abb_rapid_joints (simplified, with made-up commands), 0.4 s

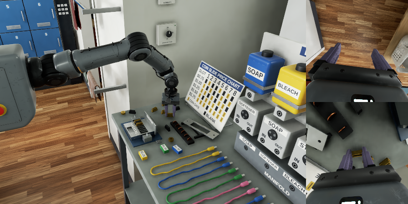R joints 36 109 -88 75 -43 27 92, 117 -793 31, 0 0 -100, 40 91 0, 31. L joints 33 -12 -12 74 -10 -109 26, 579 58 34, 0 0 -100, 0 100 0, 94. Torso joints 553. Base. Camera -916 -289 786, 80 -31 -51, -37 -93 -1
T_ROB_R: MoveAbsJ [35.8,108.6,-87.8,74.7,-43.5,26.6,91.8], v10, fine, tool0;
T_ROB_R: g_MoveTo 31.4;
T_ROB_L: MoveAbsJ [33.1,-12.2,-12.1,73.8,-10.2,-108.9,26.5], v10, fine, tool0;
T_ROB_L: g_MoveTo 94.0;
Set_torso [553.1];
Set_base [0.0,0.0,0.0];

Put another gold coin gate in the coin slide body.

T_ROB_R: MoveAbsJ [36.2,118.4,-85.1,88.3,-45.3,23.7,89.6], v150, fine, tool0;
T_ROB_R: g_MoveTo 0.0;
Set_base [-0.1,0.1,0.0];
